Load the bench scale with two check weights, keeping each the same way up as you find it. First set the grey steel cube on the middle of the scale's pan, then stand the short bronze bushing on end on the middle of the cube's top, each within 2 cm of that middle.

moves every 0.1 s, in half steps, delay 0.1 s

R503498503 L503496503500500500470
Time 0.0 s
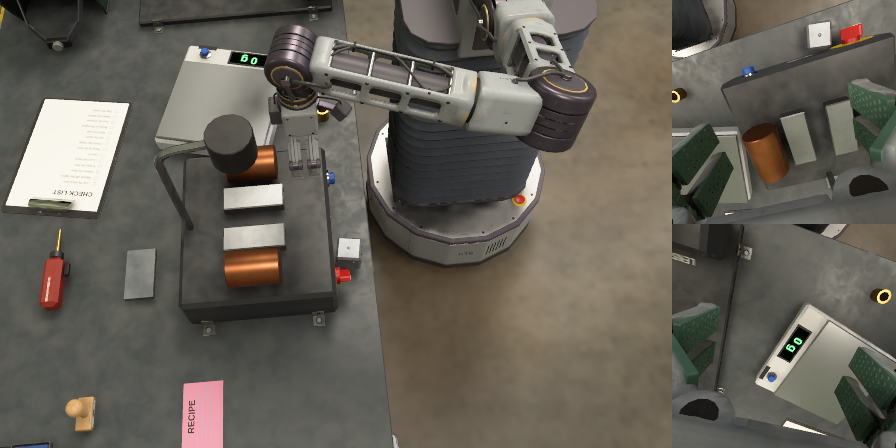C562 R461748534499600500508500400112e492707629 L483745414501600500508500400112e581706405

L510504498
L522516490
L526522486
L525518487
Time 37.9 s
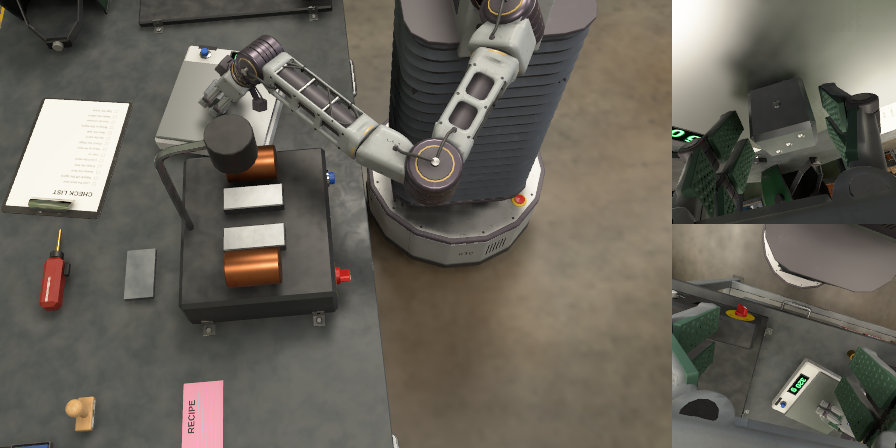C562 R512715562499600500508500400112e511694656 L430793485444576532450500413074e544759408

L503496500511500515500
hold
hold
L503496503499500501500
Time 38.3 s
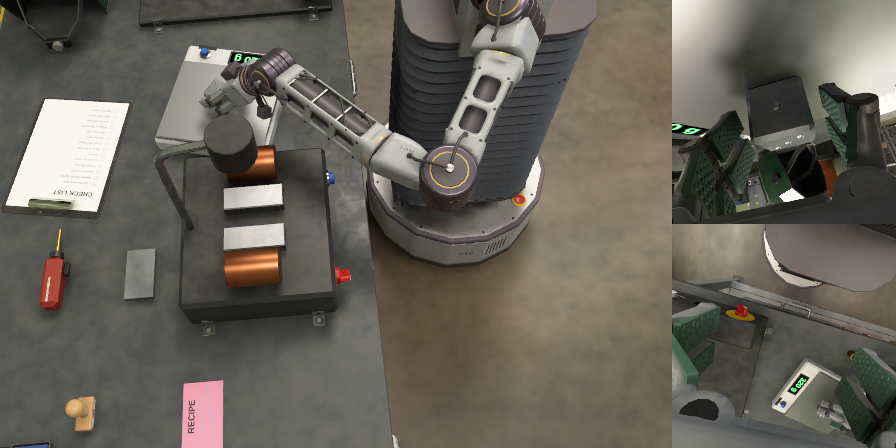C562 R512715562499600500508500400112e511694656 L430793485439571536450500413074e548760407

hold
hold
L501502501500502500500
L501506501500504500500
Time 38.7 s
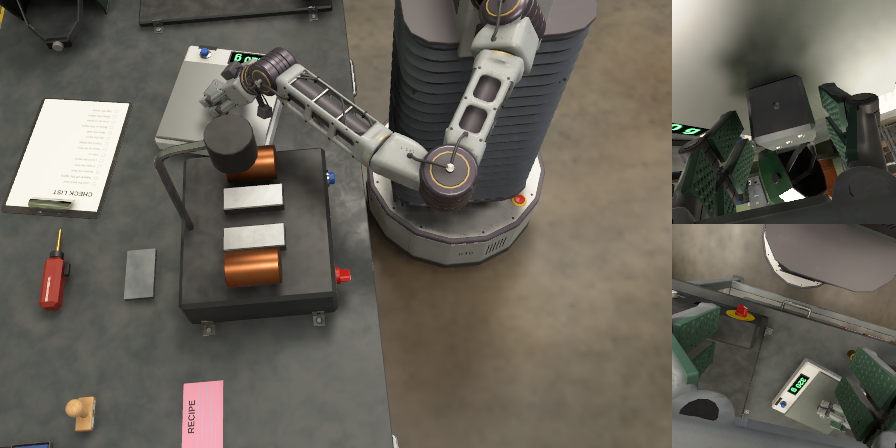C562 R512715562499600500508500400112e511694656 L430793485439571536449500414074e548760407

L502506504
hold
hold
L501496501500500500460
L501496501500500500460
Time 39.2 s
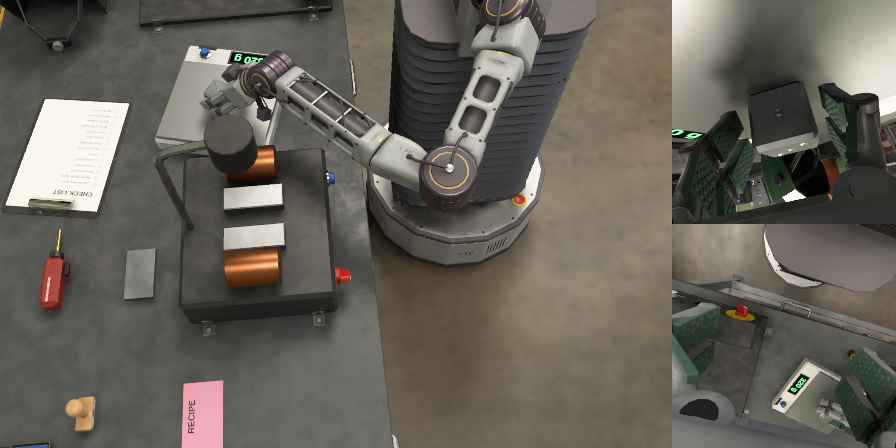C562 R512715562499600500508500400112e511694656 L430795485439571537448500414074e548760407

L501496501500500500460
L501498501500500500460
L503498503500500500460
L503498503500500500490
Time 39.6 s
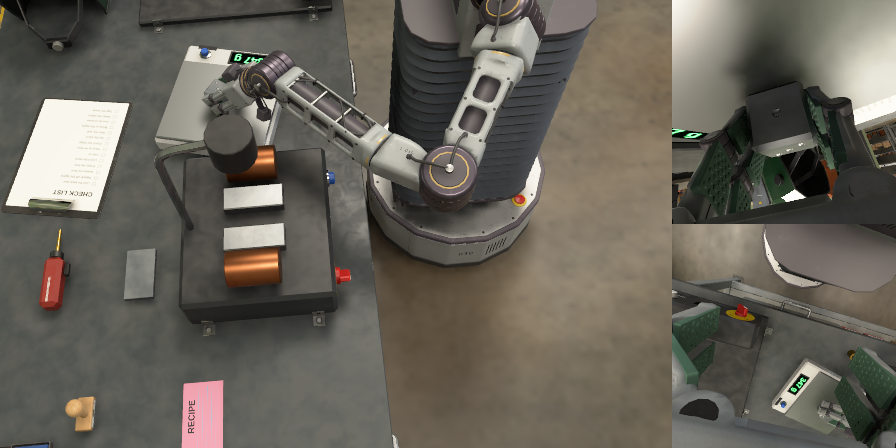C562 R512715562499600500508500400112e511694656 L430794485439571537448500414050e548760407

L503498503500500500490
L503496503500500500490
L503492503
L501482501
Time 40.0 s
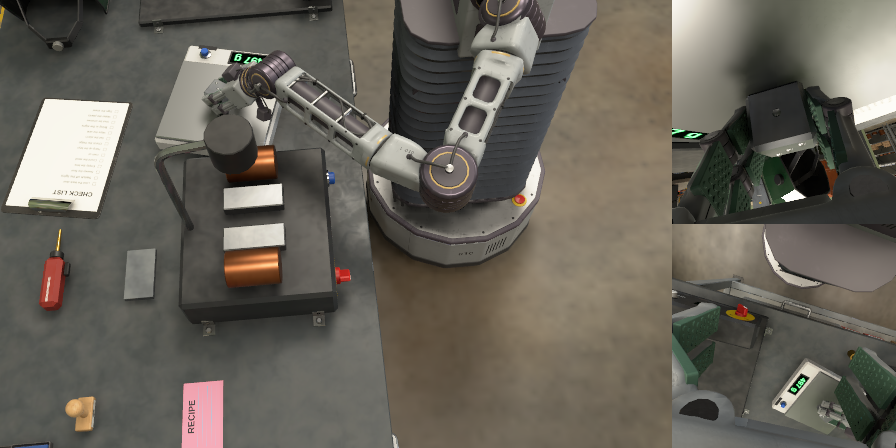C562 R512715562499600500508500400112e511694656 L430794485440571537448500414050e548760407

L501470501
L501466501494502497500
L503470503487506494500
L502478504483510490500
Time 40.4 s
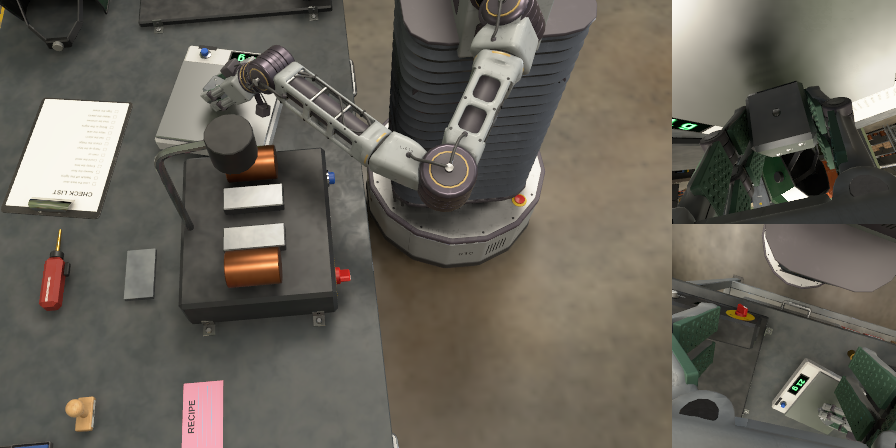C562 R512715562499600500508500400112e511694656 L430789485442574534447498415050e545758407

L499488504480512487500
L499492504475514486500
L499492504472514483500
L502494504471514482500
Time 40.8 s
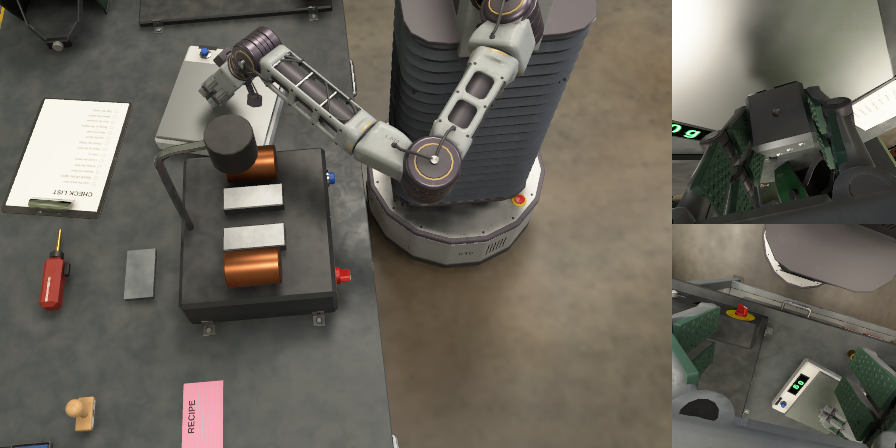C562 R512715562499600500508500400112e511694656 L429788486455586525437490423050e536757412

L500494506471514484500
L499494504471514484500
L499494504472516483500e451478536
L500494506472516483500
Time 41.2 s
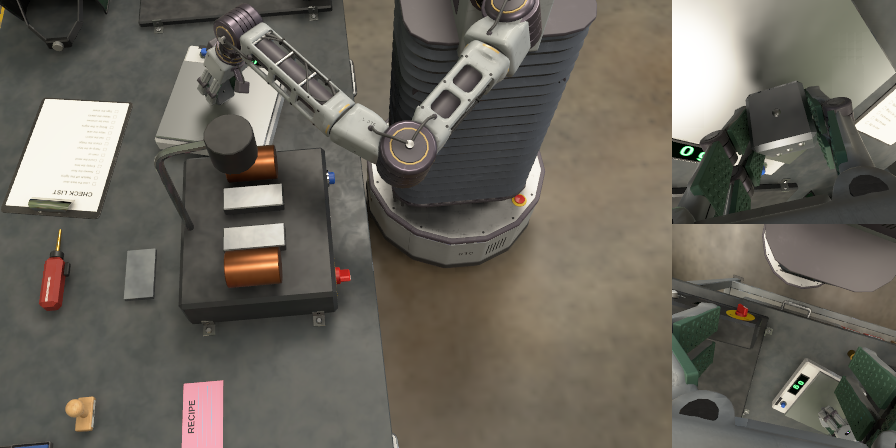C562 R512715562499600500508500400112e511694656 L429788486469595510427483434050e525753420

L500494506472514483500
L500494506472514483500
L502494504471516484500
L502494504469516483500
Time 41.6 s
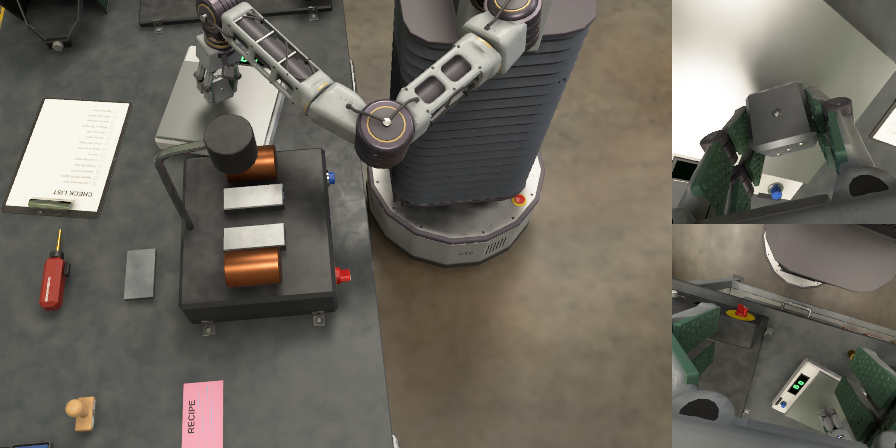C562 R512715562499600500508500400112e511694656 L428788487481598494419481445050e516749428

L500496506471514482500
L500496506472514483500
L500496506471516484500e467480548
L500496506471516484500e467462548
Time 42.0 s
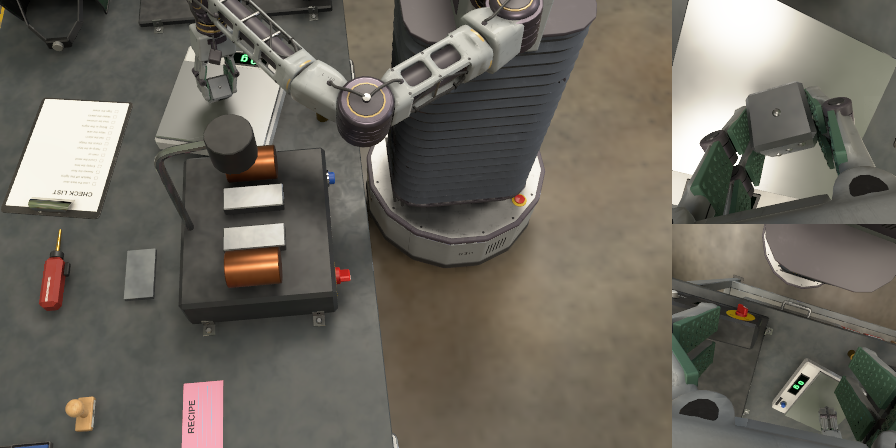C562 R512715562499600500508500400112e511694656 L428788487492596474410482460050e508745439

Re499502501 L500496506472514483500e471450550
L502496504472514483500e474448552
L502496504472516483500e477450555
L502496504472516483500e479454559
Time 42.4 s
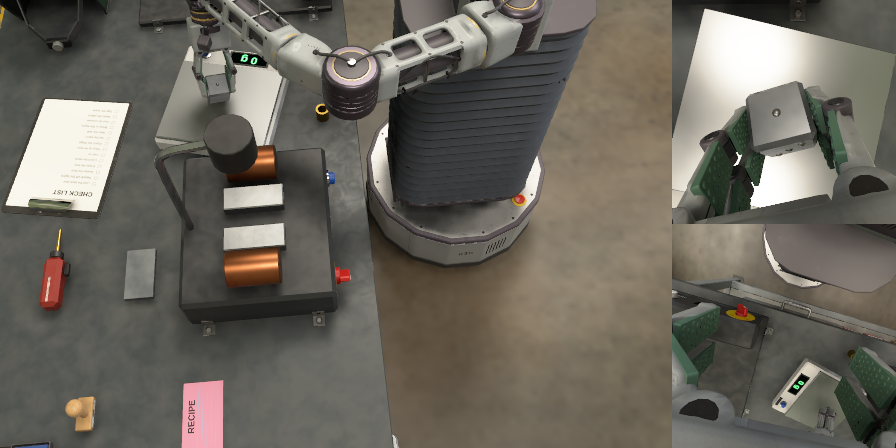C562 R512715562499600500508500400112e511694656 L428788488501589454404487474050e503733449

L502498504472514483500e482460562
L502500504474514484500e484470559
L502500504477514487500e484480556
L503504503481510488500e490488547
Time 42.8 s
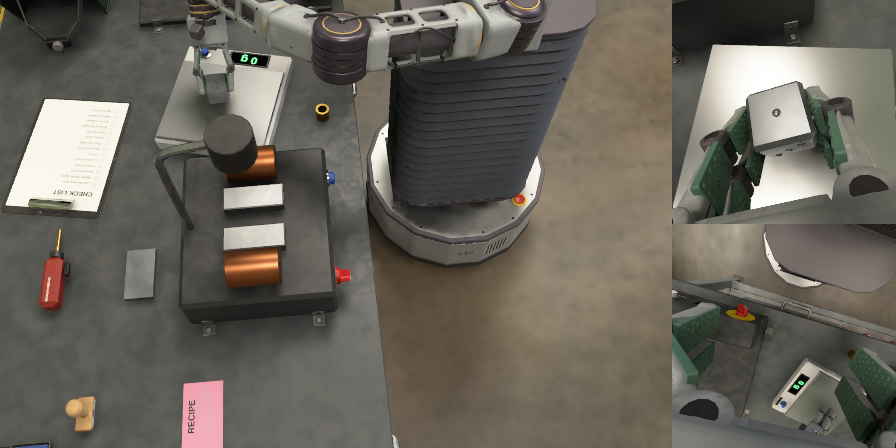C562 R512715562499600500508500400112e511694656 L427789489505577436401496487050e500726461

L504504501485508492500
L503500500
hold
hold
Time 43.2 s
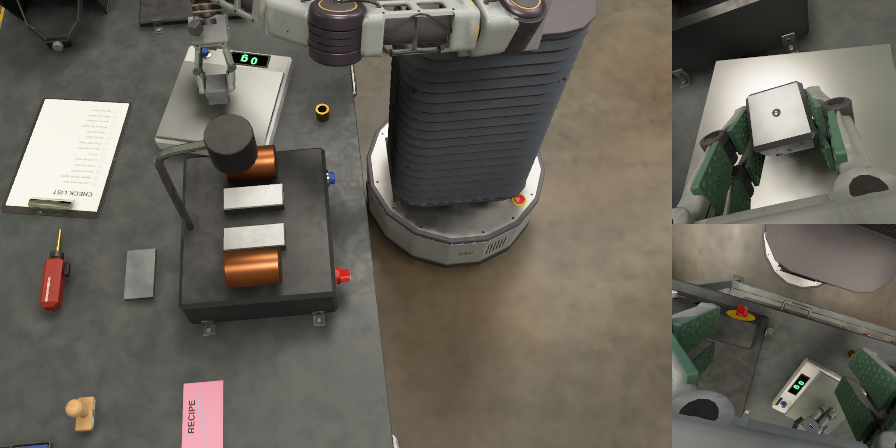C562 R512715562499600500508500400112e511694656 L427790489506571430400500492050e499725465

hold
L503504500e496504510
L503512497e496506510
L503512497
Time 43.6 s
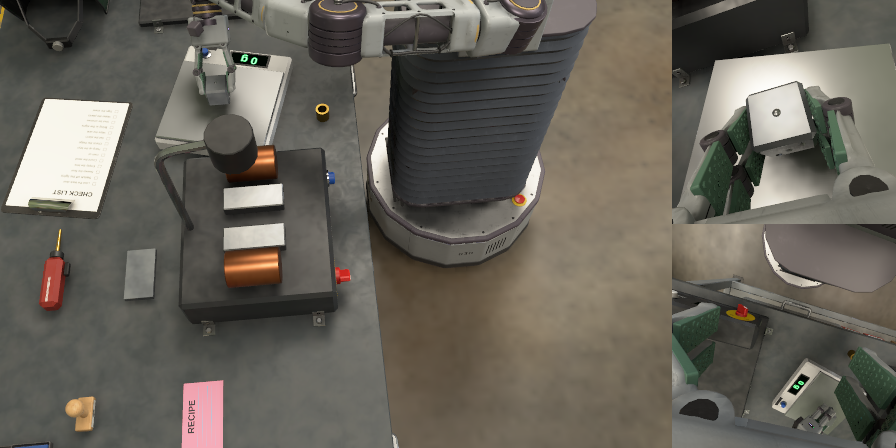C562 R512715562499600500508500400112e511694656 L427791489506571430400500492050e499725465

L503508497
L503504500
L503502500
L503500500
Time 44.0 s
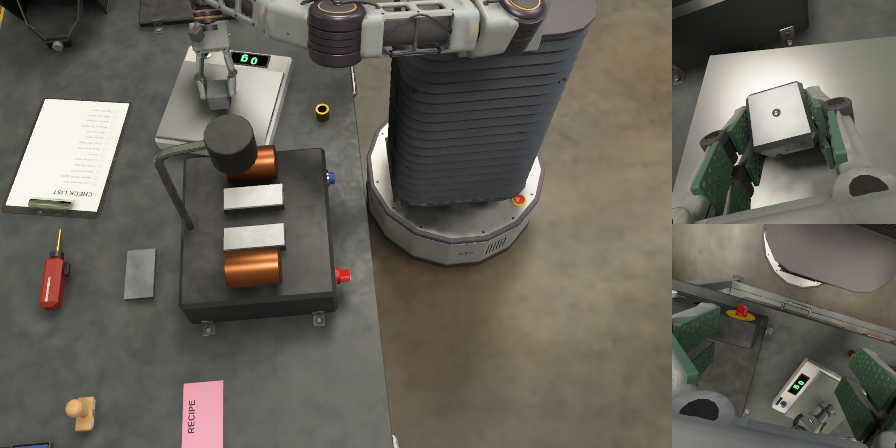C562 R512715562499600500508500400112e511694656 L427794489506571430400500492050e498726465

L503500500500500500526
hold
hold
L501496499500500500500
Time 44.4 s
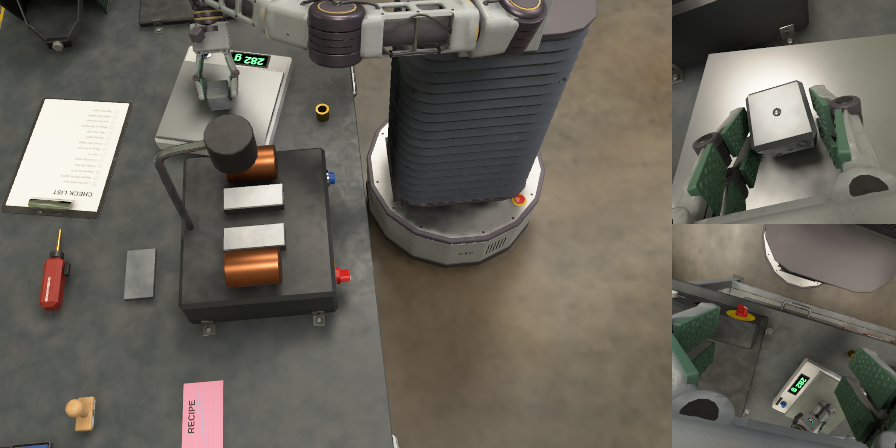C562 R512715562499600500508500400112e511694656 L427795489506571430400500492076e498727465

hold
L503498500
hold
hold
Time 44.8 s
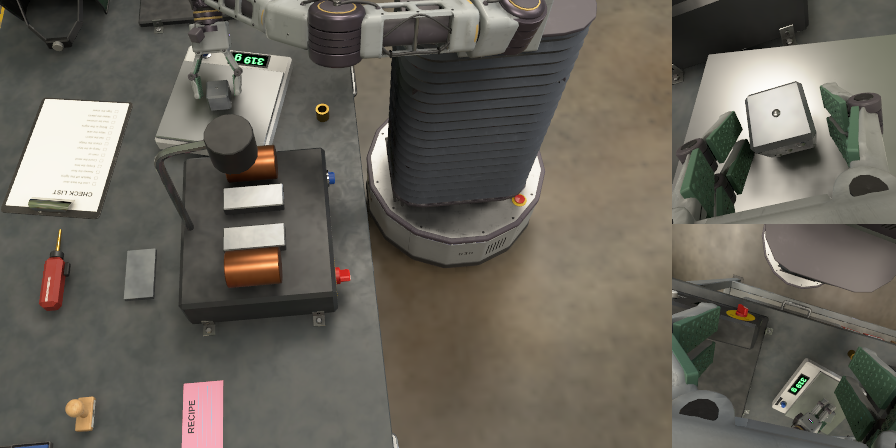C562 R512715562499600500508500400112e511694656 L427795489506571430400500492076e498727465

hold
L502478510
L502456521e498484520
L504434534503500500500e502458531
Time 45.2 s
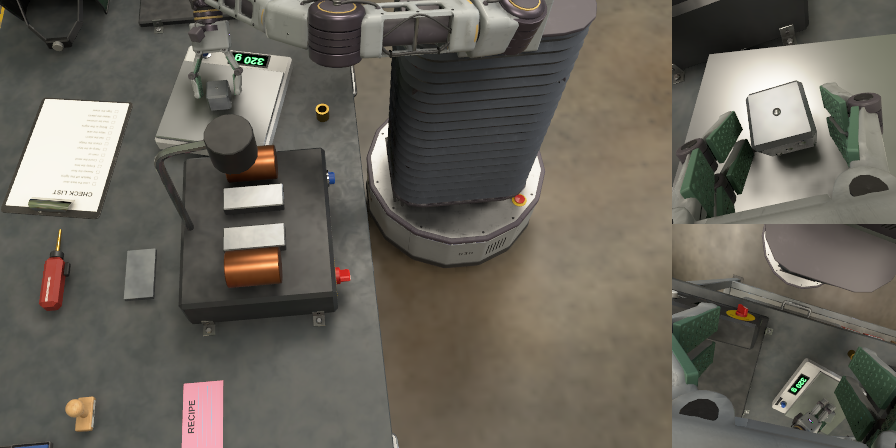C562 R512715562499600500508500400112e511694656 L427790491506571430400500492076e498725467

L510420539507500501500e507448525
L538430529517500502500e521438486
L567452515526500502490e533444443
L582480493530500503500e541458416
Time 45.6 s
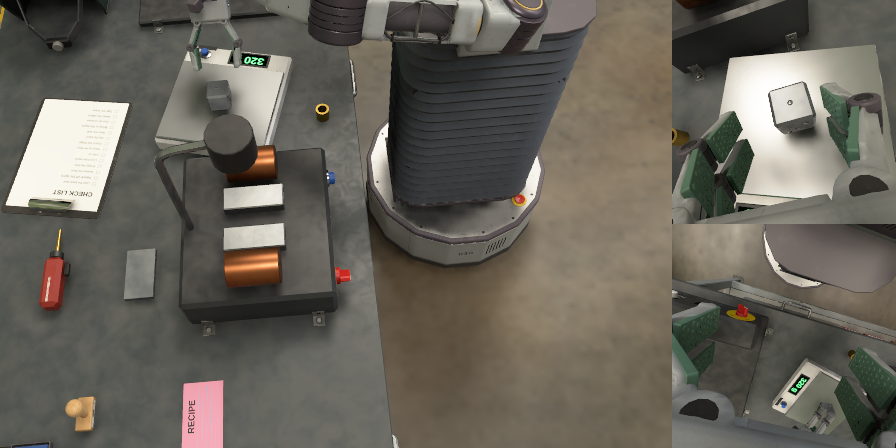C562 R512715563499600500508500400112e511694656 L435776497504579438400499492074e503711462

L584506479528498501500e545478406
L588518472530498500500e549496399
L589520473530498500500e553506400
L589522473528498501500
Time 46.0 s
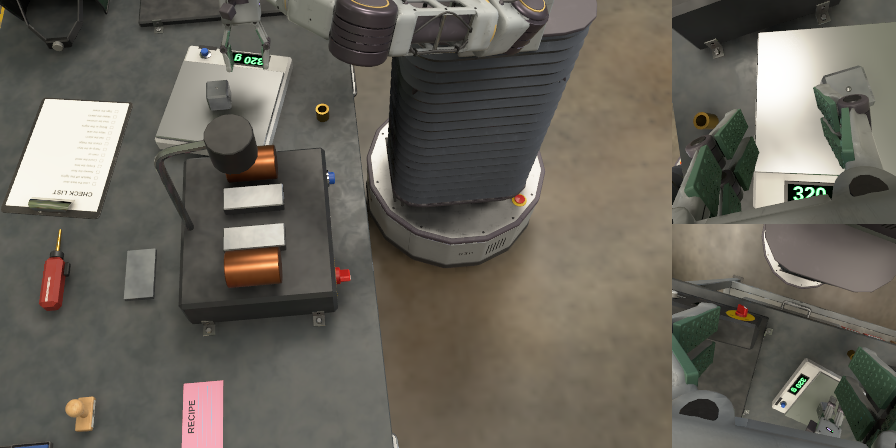C562 R512715562499600500508500400112e511694656 L451779493503589455400499492066e515708440

L589520476528500501500
L589520476530500500500
L585524475528498499500e577530416
L579528475527498500500
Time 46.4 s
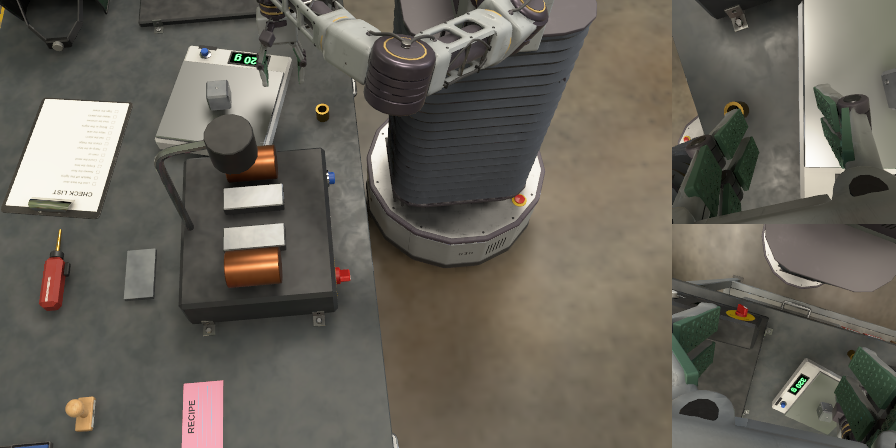C562 R512715562499600500508500400112e511694656 L472785487501597477400499492066e531713420

L573542479527500500500
L564558483528500501500
L541558491523500502500
L515546498514500499500
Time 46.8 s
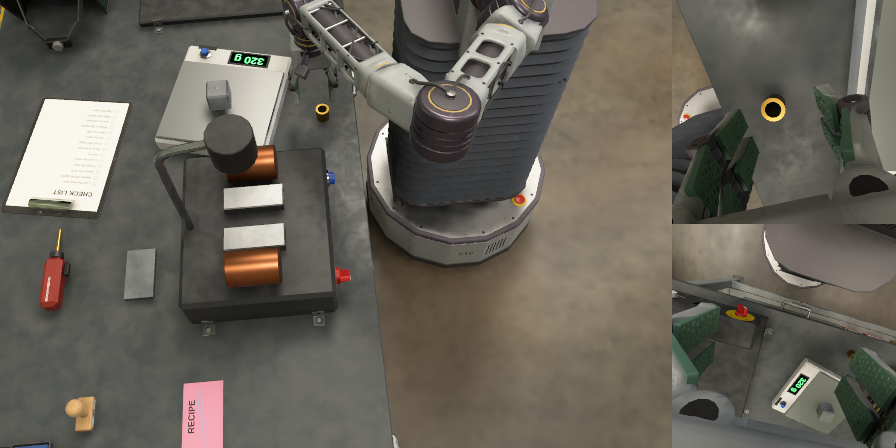C562 R512715562499600500508500400112e511694656 L485796483499600497400499492066e547725406

L504528501507500498500
hold
hold
hold
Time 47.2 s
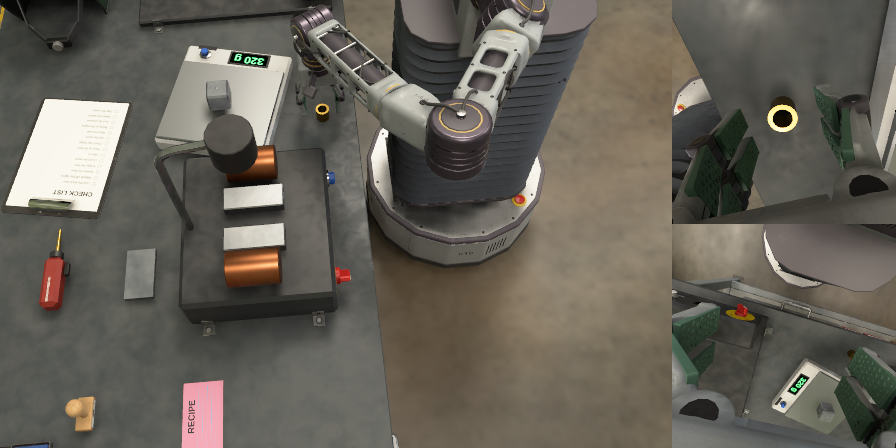C562 R512715562499600500508500400112e511694656 L486800483500600500400500492066e548727406

L504516504
L505534507e487500505
L503538506
L502528504
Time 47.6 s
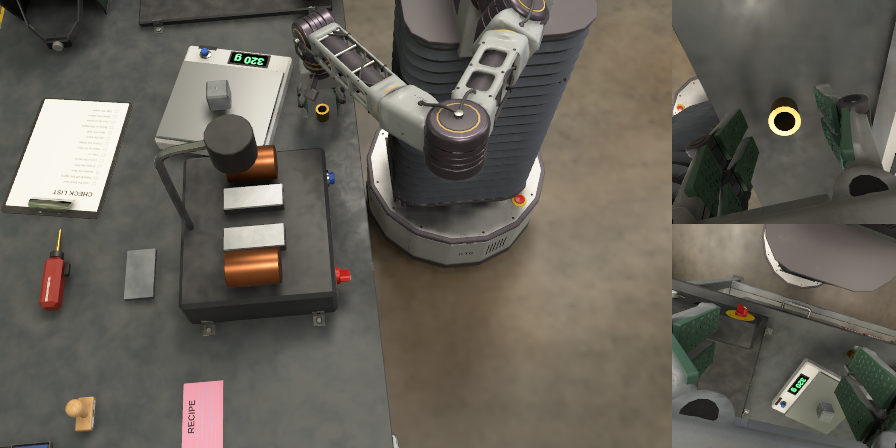C562 R512715562499600500508500400112e511694656 L486805484500600500400500492066e547727406

L503516503
L501502501
hold
L501496501500500500460
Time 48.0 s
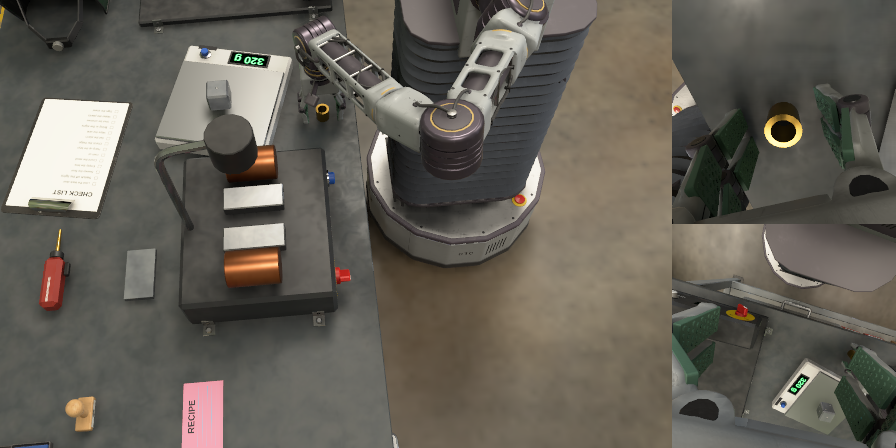C562 R512715562499600500508500400112e511694656 L486809484500600500400500492066e546728406

L501496501500500500460
L501498501500500500460
L503498500500500500460
L504498501500500500464
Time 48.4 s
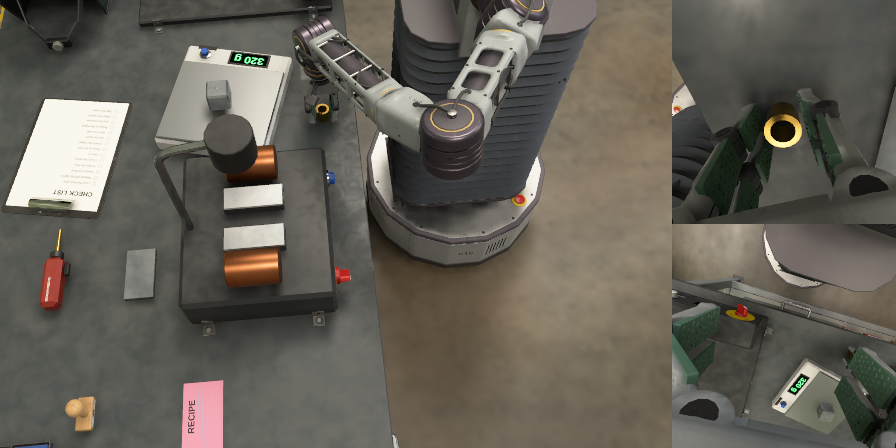C562 R512715562499600500508500400112e511694656 L486809484501600500400501492028e546728406

L503496503
hold
hold
L501474501
L501450501
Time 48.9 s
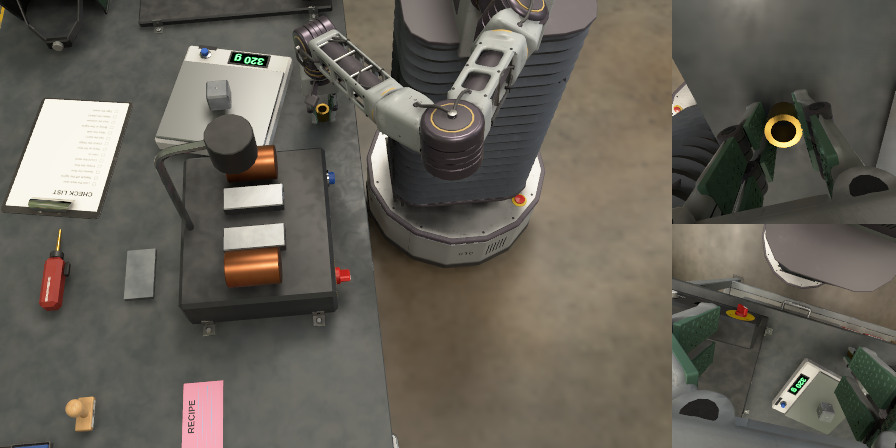C562 R512715562499600500508500400112e511694656 L486808484501600500400501492028e547728406

L499422501
L490406502
L463408505500500500500e484462515
L435422506
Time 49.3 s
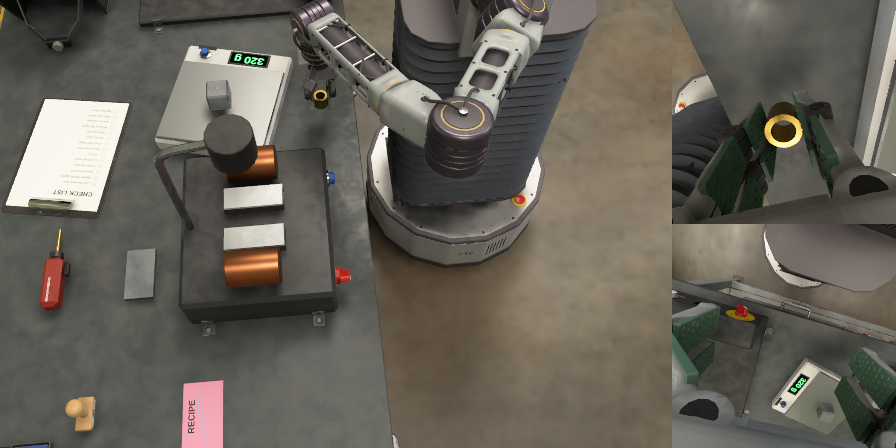C562 R512715562499600500508500400112e511694656 L482789484500600501400500492028e547722407

L414440506
L405456506
L400464506e437480546
L401468508e439480550
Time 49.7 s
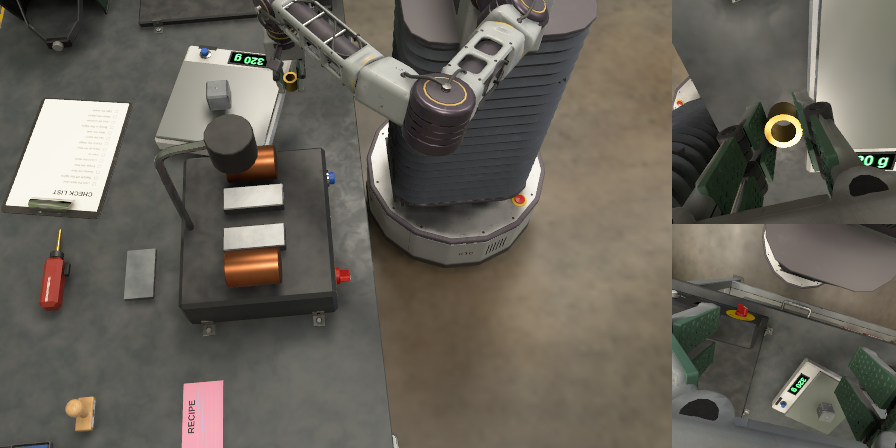C562 R512715562499600500508500400112e511694656 L464780485501600500400501492028e535717416

L400478506e439486553
L398486505e438494557
L398496505e436502561
L404504505e441508562
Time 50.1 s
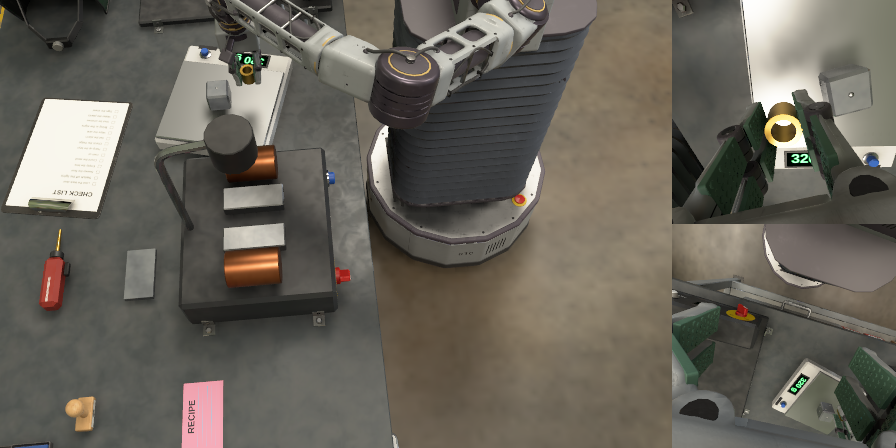C562 R512715562499600500508500400112e511694656 L439776486502600500400502492028e521715428

L431514505
L462520503
L484512499
hold
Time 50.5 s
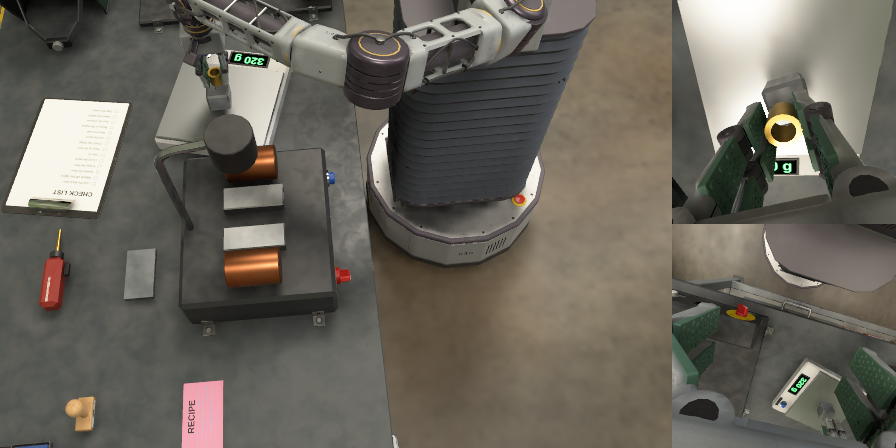C562 R512715562499600500508500400112e511694656 L428780487501600500400501492028e515717435

hold
hold
L500506500
L500514500
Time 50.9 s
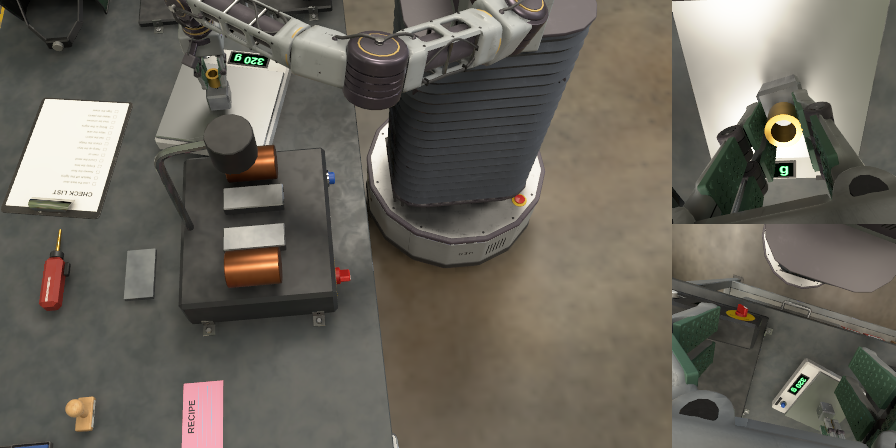C562 R512715562499600500508500400112e511694656 L428780487500600500400500492028e515717435

L503516500
L503512500
L503508500
L503506500
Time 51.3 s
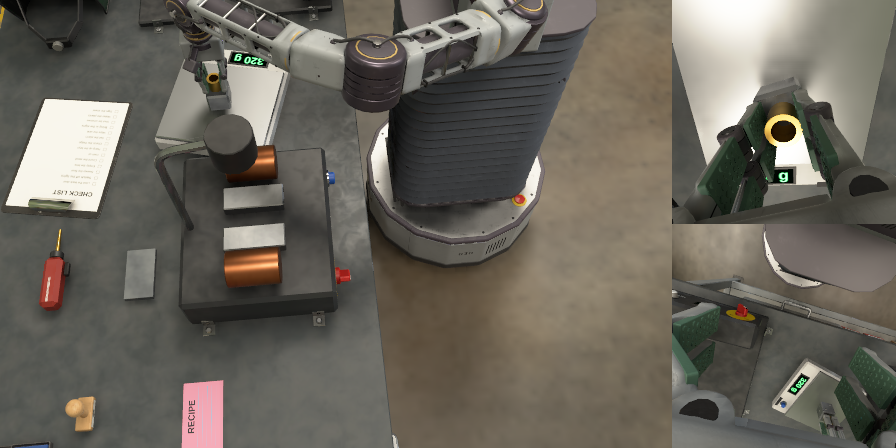C562 R512715562499600500508500400112e511694656 L427784487500600500400500492028e514719435

hold
hold
hold
L501504501500500500532
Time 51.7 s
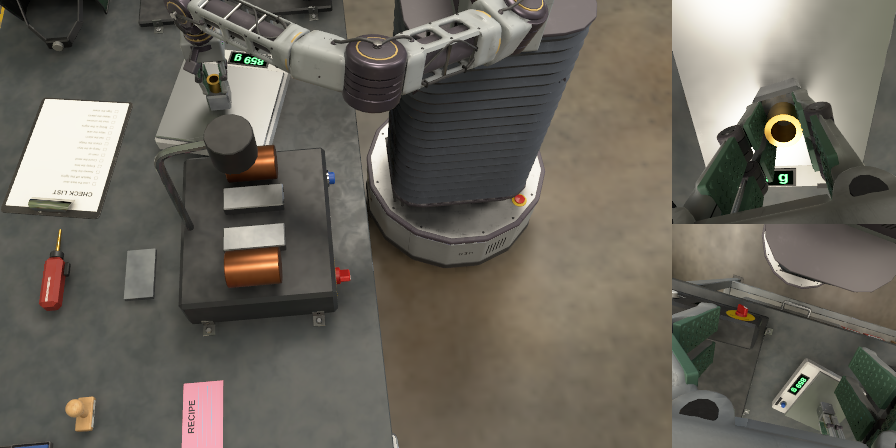C562 R512715562499600500508500400112e511694656 L427784487500600500400500492028e514719435

hold
hold
hold
hold
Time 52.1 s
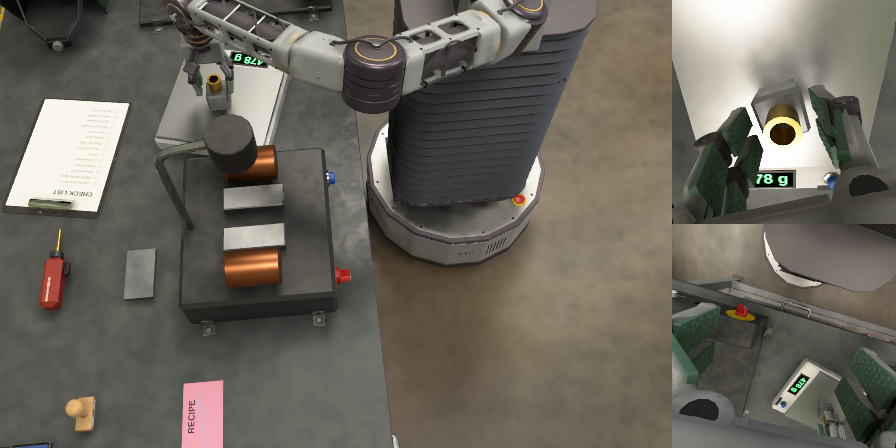C562 R512715562499600500508500400112e511694656 L427785487500600500400500492060e514719435

hold
L503486500
L503468500
L503444500e500478508
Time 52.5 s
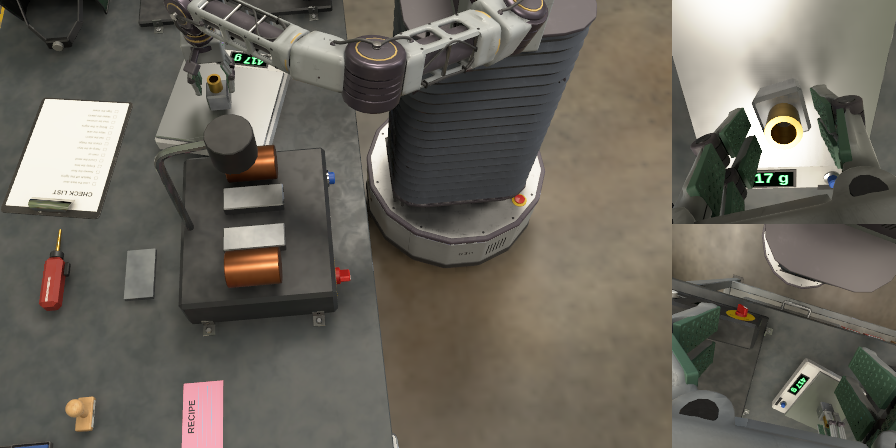C562 R512715562499600500508500400112e511694656 L427783486500600500400500492060e515719434

L507420498e505468510
L514408494e510468504
L522408485e514474496
L525422482e517476494
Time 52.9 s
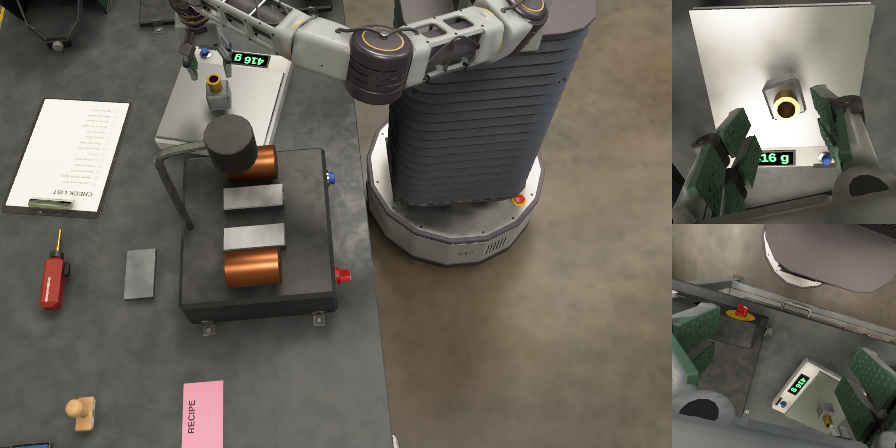C562 R512715562499600500508500400112e511694656 L429766485500600500400500492060e518711434

L523448483
L516468488
hold
hold
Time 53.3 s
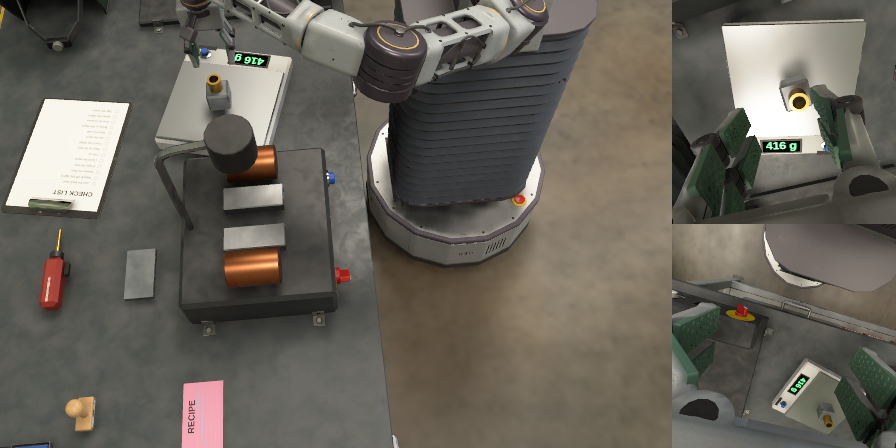C562 R512715562499600500508500400112e511694656 L433756482500600500400500492060e521709432

L501498501
hold
hold
hold
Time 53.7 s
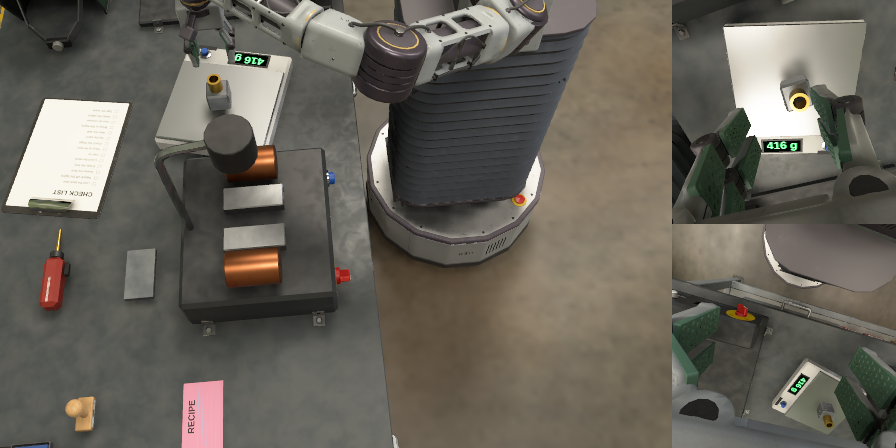C562 R512715562499600500508500400112e511694656 L433756482500600500400500492060e521709432

hold
hold
hold
hold
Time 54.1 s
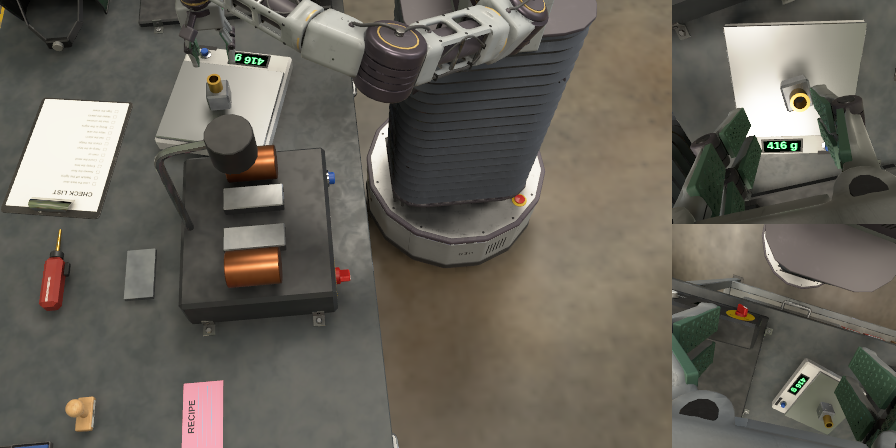C562 R512715562499600500508500400112e511694656 L433756482500600500400500492060e521709432

hold
hold
hold
hold
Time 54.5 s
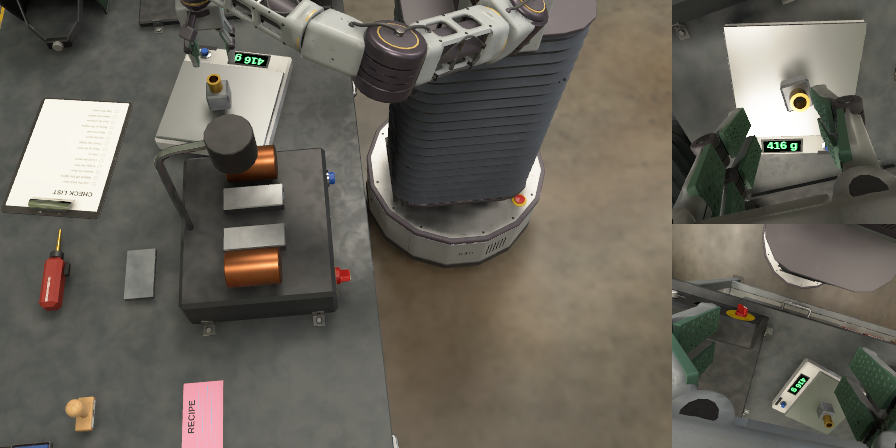C562 R512715562499600500508500400112e511694656 L433756482500600500400500492060e521709432

done
